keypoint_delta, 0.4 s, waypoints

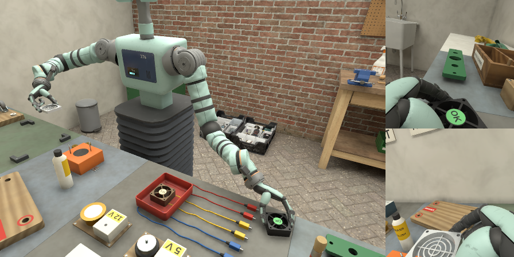R -560 354 851, 71 58 -40, -50 0 -87, 37, tips 13 6 105, 12 72 106, 5 38 52. L 248 526 463, -7 58 -81, -100 0 9, 55, tips 13 -9 105, 17 -76 106, 3 -76 105. Base. Camera 544, 1 45 89, 100 -3 0

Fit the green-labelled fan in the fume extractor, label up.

R500500500491500488506500514t500517499i501483499m500500500 L494481503516499497487499501t501478496i500514499m500512499 B500500500
